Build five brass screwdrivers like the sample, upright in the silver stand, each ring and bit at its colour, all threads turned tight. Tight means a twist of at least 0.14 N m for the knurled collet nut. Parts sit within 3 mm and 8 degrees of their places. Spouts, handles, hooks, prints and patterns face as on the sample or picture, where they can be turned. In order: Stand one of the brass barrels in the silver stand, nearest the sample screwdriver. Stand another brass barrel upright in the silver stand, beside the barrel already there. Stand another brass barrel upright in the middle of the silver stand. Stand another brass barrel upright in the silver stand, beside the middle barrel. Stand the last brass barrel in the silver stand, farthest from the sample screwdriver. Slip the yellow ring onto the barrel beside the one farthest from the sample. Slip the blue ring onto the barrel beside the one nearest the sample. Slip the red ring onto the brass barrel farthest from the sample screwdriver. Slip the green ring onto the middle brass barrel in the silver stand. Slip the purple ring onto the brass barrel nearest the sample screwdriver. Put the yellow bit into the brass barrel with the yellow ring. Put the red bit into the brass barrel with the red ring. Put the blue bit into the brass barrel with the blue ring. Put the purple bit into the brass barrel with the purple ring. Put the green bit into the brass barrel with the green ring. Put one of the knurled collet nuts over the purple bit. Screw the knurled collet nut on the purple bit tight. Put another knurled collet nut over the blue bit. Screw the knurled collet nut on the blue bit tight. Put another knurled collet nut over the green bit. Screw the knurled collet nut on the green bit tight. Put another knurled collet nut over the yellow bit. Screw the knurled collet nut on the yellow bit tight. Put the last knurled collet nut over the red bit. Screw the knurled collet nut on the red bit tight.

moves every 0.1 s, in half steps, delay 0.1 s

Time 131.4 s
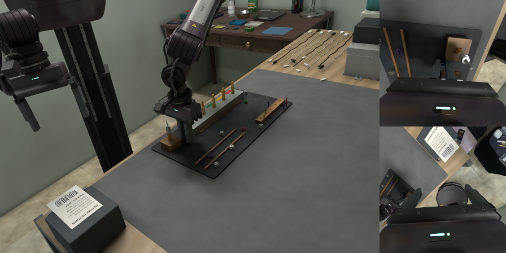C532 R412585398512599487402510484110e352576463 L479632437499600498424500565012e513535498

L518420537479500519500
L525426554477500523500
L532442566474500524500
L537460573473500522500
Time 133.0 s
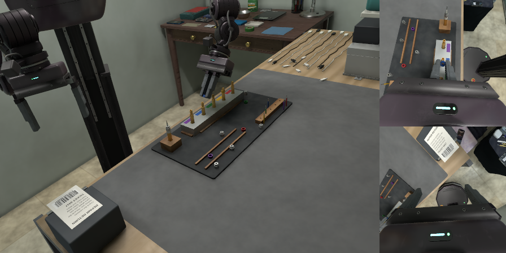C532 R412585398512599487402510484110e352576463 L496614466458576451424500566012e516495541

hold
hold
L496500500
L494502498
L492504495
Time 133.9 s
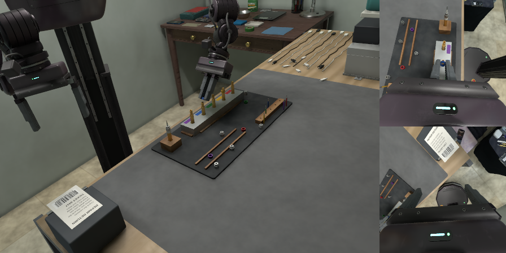C532 R412585398512599487402510484110e352576463 L495616465458577451424500566012e517497540

L494504498
L498504500
L498504502
L498504502504500498500
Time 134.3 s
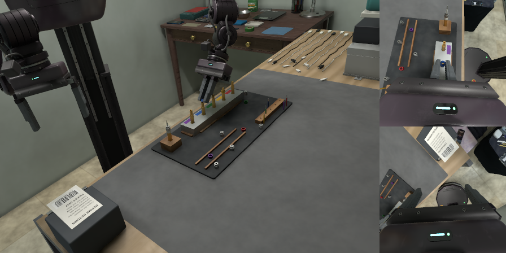C532 R412585398512599487402510484110e352576463 L494617464458576451424500566012e517498539

L496502500508500493500
L494500496513500489500
L492500495515500487500
L492500495517500485500
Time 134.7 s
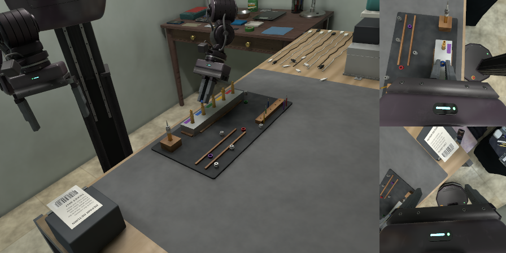C532 R412585398512599487402510484110e352576463 L494617464463582457424500566012e517499539

L490500493517500485500
L490502493519500483500
L490504493523500481500
L492500494525500480500
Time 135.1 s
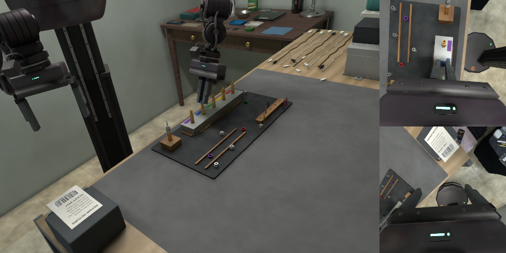C532 R412585398512599487402509484110e352576463 L493618463474592471424500565012e518500538

L492500495523500477500
L492500495523500477500
L494500496523500479500
L494500496521500481500
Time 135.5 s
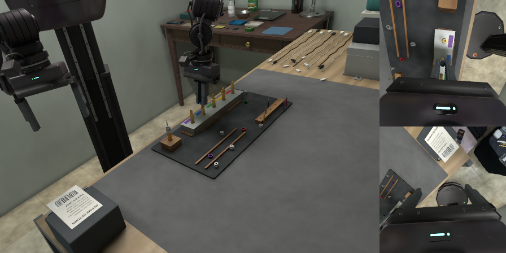C532 R412585398512599487402510484110e352576463 L493618463492599490424500565012e520509531

L496500498515500487500
L500502500506500494500
L502504504
L500508506
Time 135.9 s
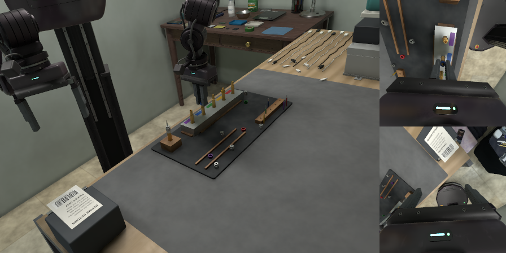C532 R412585398512599487402510484110e352576463 L494619463500600500424500565012e520516524

L500508506
L500506502
L498504500
hold
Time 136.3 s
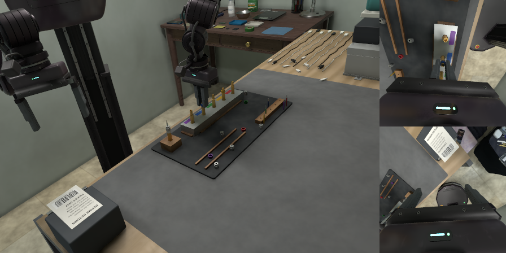C532 R412585398512599487402510484110e352576463 L494620464500600500424500565012e520517524

L498500502
hold
hold
L498498502500500500510
L498498500500500500509
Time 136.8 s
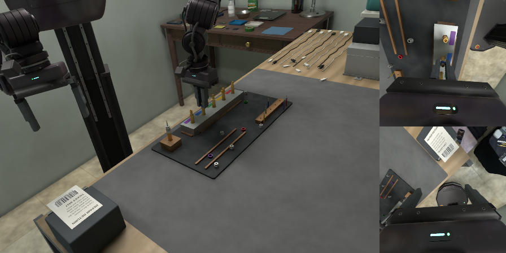C532 R412585398512599487402510484110e352576463 L494621464500600500424500565012e520517524

hold
hold
L498496502
L496488502
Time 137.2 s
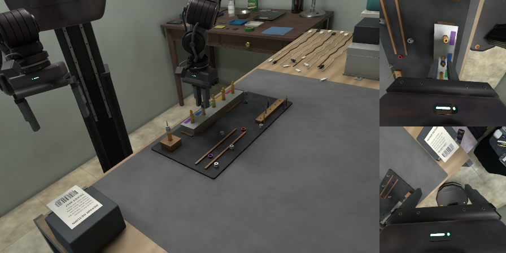C532 R412585398512599487402510484110e352576463 L494621464499600500424500565021e520517524

L498476502
L502464498
L508460495500500500504
L525474486
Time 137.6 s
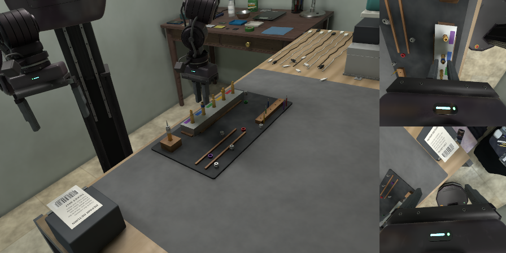C532 R412585398512599487402510484110e352576463 L494616464500600500424500565021e520515525

L544494475
L558518464e502512472
L567534458
L571542456
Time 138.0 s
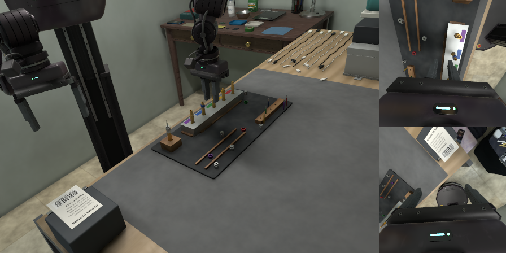C532 R412585398512599487402510484110e352576463 L503615458499600500424499565025e520515523

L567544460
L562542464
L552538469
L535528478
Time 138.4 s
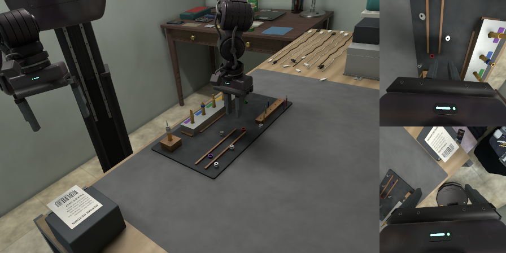C532 R412585398512599487402510484110e352576463 L519625449499600500424499565025e520522514

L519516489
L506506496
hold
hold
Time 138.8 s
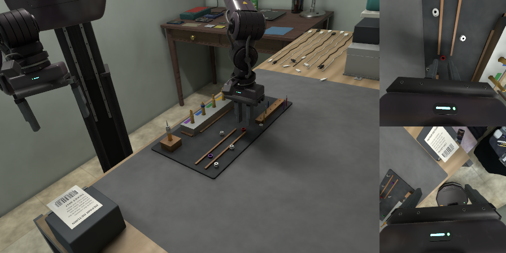C532 R412585398512599487402510484110e352576463 L525630445499600500424499565025e519525510

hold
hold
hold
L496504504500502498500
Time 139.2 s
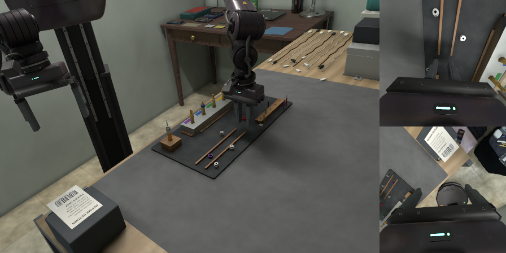C532 R412585398512599487402510484110e352576463 L525630445499600500424499565025e519525510

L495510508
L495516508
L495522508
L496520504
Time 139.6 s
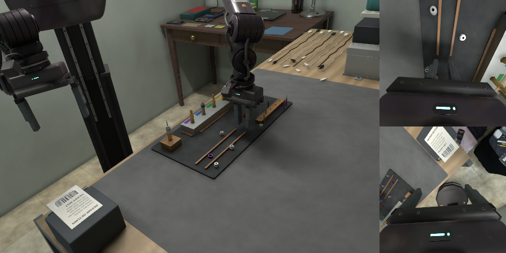C532 R412585398512599487402510484110e352576463 L524632446500600500425500566025e519526510

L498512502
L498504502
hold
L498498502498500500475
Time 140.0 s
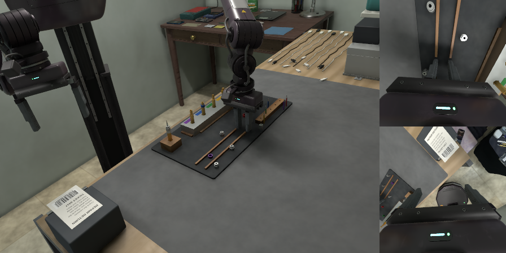C532 R412585398512599487402510484110e352576463 L524636446500600500425500566025e518527510

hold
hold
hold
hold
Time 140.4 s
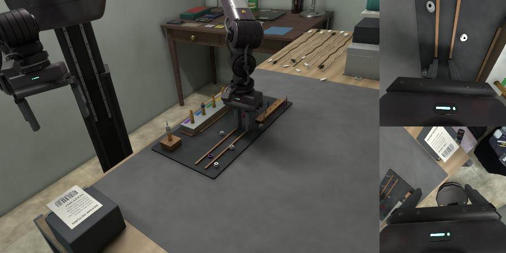C532 R412585398512599487402510484110e352576463 L524636447500600500425500566025e518527510

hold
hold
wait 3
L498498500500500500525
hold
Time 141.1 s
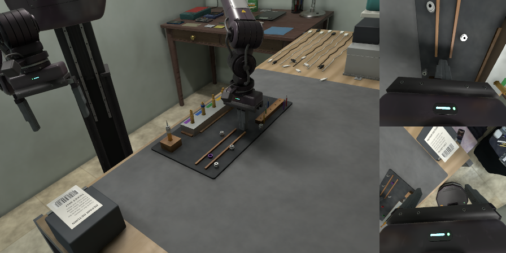C532 R412585398512599487402510484110e352576463 L524636447500600500425500566000e518527510

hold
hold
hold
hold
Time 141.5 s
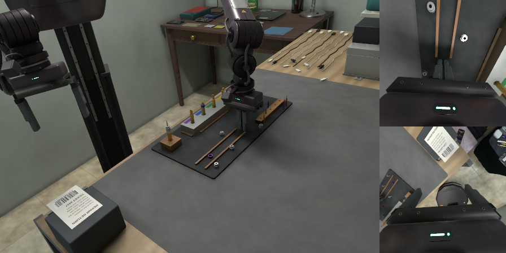C532 R412585398512599487402510484110e352576463 L524636446500600500425500566011e518527510

hold
hold
L498492502
L498482502
L498468502
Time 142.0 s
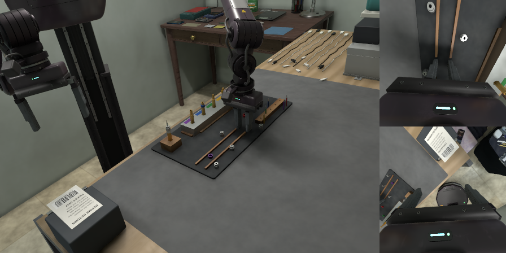C532 R412585398512599487402510484110e352576463 L524635446500600500425500566025e518527510

L498454502
L498452502
L498464502
L498478502
